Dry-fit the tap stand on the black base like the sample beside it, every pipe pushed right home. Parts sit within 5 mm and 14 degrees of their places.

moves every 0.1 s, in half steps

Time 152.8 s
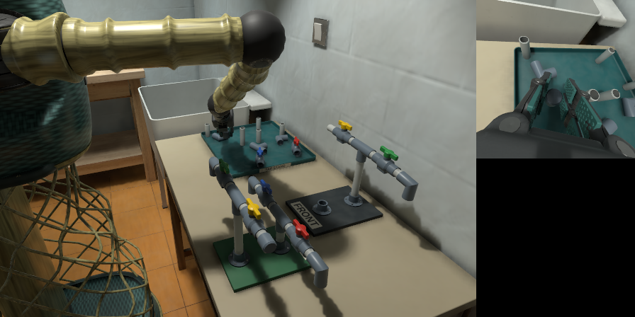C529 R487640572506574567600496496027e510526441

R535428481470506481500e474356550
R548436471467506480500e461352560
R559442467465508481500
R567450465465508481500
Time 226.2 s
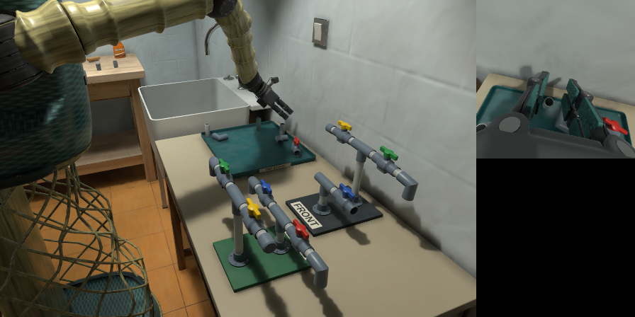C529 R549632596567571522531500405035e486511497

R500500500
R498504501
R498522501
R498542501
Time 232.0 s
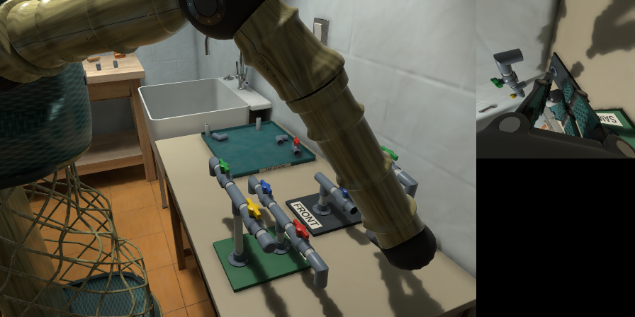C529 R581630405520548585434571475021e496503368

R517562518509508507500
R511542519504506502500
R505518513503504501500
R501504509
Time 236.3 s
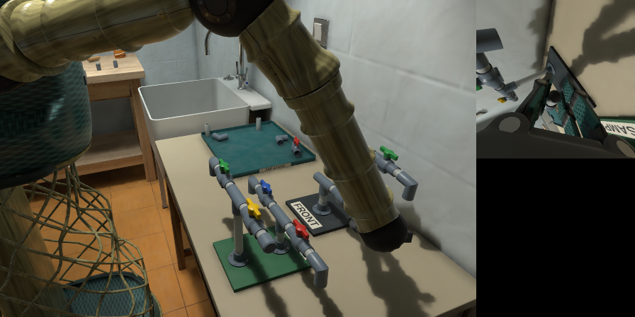C529 R577634419521552583434570473021e498504372

R499506503507500503500
R498508501508500502500
R498510501508500502500
R498508501508500502515
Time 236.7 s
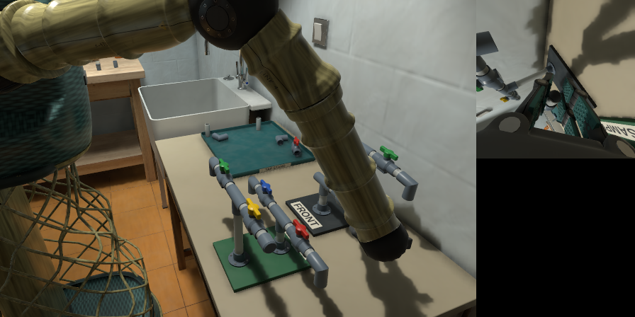C529 R577636419520547586433571477021e499508371

R499504503505500501500
R499502503504500502500
R500500500
hold
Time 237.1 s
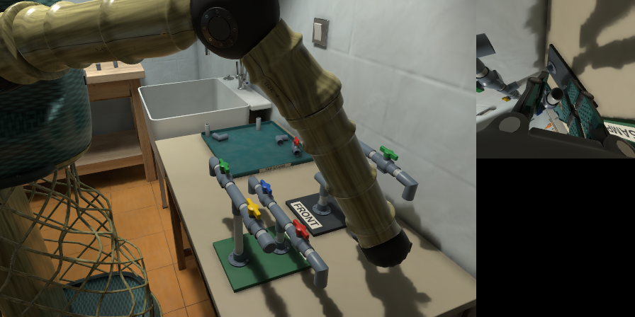C529 R577637419519545587432570479036e499511371

hold
hold
hold
hold
R494488482
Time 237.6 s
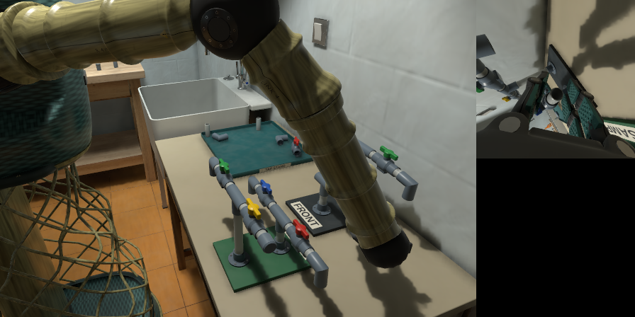C529 R577637419519545587432570479036e499511371

R490472464
R488448465498498497500
R487426482496496493500
R487408510490492487500
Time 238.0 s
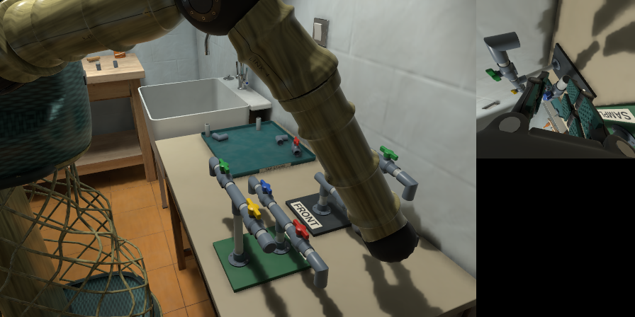C529 R574625412520546587435572476036e495502366

R484400533485490483500
R480404556484488481500
R475418571484488481500
R471436585484488481500e480422537
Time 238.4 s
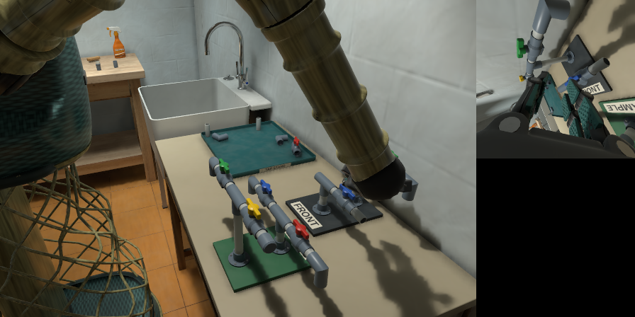C529 R570606425520553582448577463036e488481369

R473450591485488483500
R472464598487488482500
R473472602487488482500
R471480608485486483500
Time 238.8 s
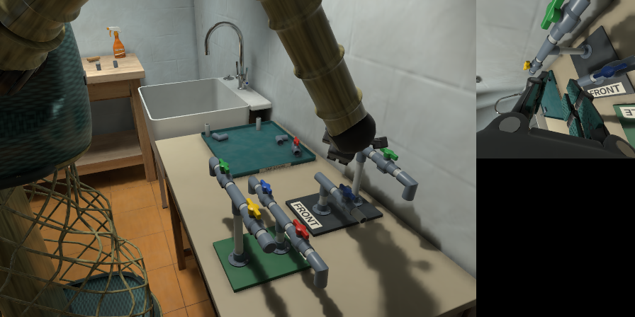C529 R564599446520559578462579451036e486469376

R471484611484486481500
R471492611484488481500
R472494605486490480500
R472498605487488482500
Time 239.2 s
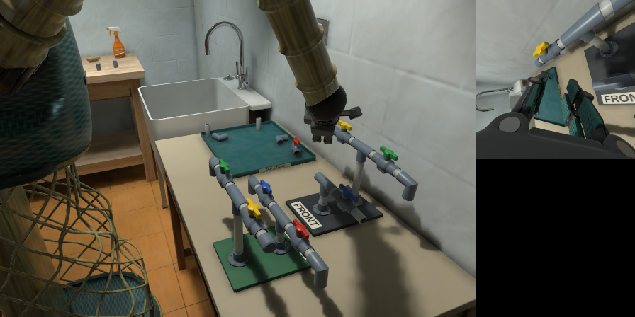C529 R558597470522564573478577439036e486464385

R470502606487488482500
R472506610486488480500
R473506607486490480500
R474508604487490482500
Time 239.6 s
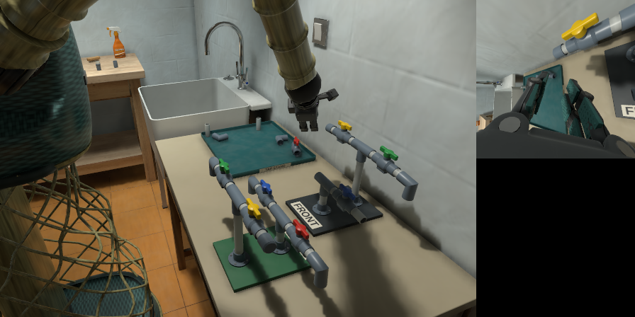C529 R552599493526569568494571430036e490469388

R473510607487488482500
R473514607486488480500e543600482
R476514605486488480500e543594505
R477512607487490482500e539574535
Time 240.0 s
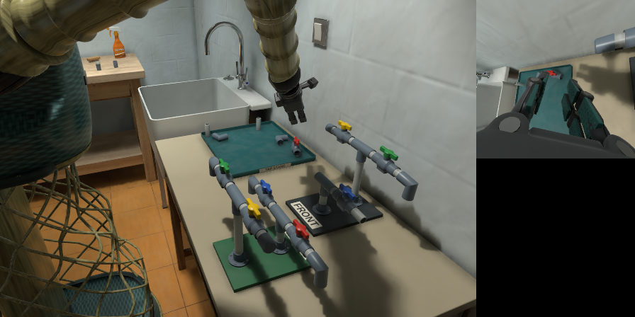C529 R547602515529573562510562423036e498486388

R475514606487490482500e536556560
R473518607488488479500e532540581
R475520606488488479500
R476522608487488482500
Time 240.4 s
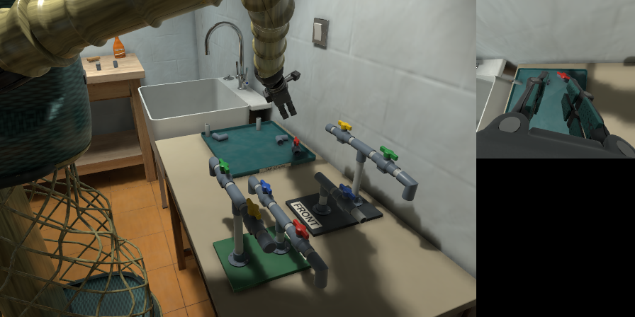C529 R542606538535574557525552418036e505494405

R474524609487490482500
R473524607486490480500
R475524606486488480500
R475526603486488480500e493510625
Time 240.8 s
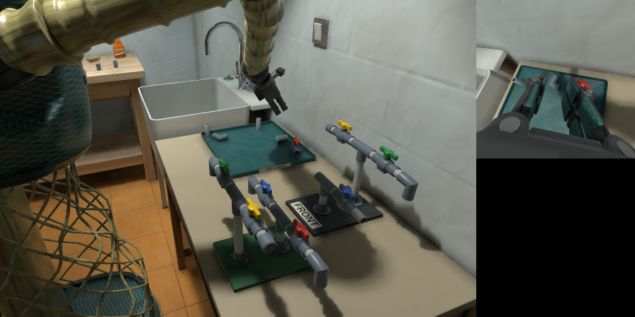C529 R536611561540575552538538416036e507497431

R475528603486490480500e485510628
R475530603486490480500e478512627
R475530603486488480500e473516626
R475532603486488480500e467520624
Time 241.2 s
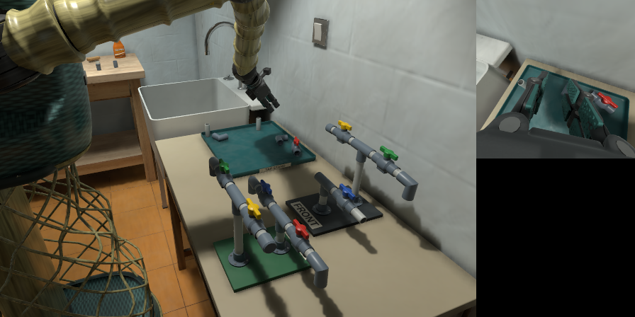C529 R531618583546574548550523416036e502500459

R474532601486488480500e460522624
R474536601486490480500e453526621
R477538598487490482500e450534616
R481536588488490484500
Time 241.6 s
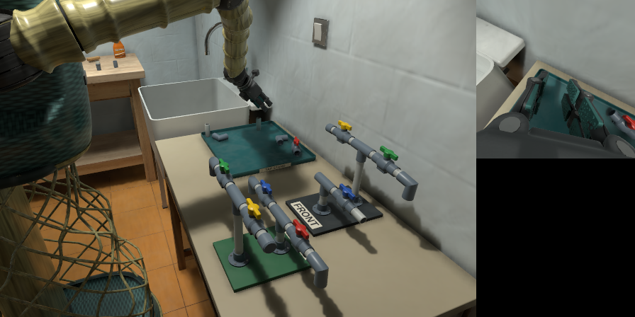C529 R526625605552573544559507419036e492505485

R483536573491492485500
R489530551494494490500
R495522531497498495500
R500512512499500498500
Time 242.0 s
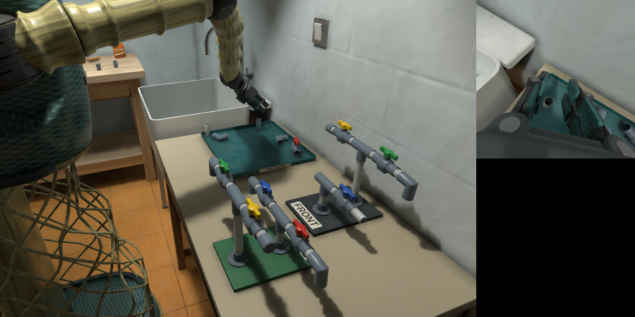C529 R524631615555571543561500421036e486513498

R499504503
hold
hold
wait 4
R501500497
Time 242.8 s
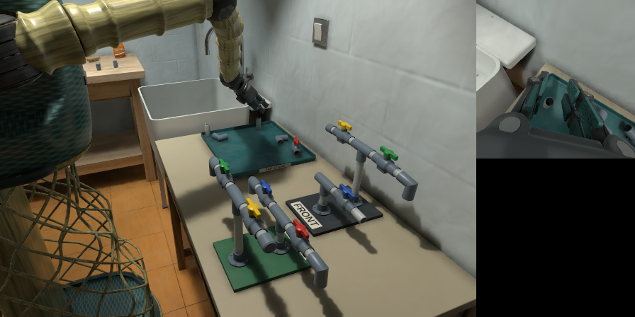C529 R524631615555571543561500421036e485514499

R502500499
hold
R498500501
hold
hold
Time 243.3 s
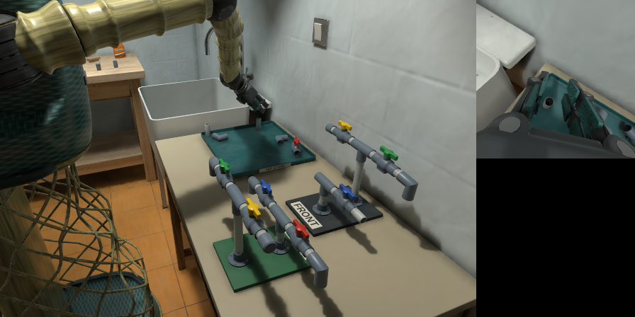C529 R524632615555571543561500421036e485514498

R498522501
R497544502501498497500
R497554502
R500550500
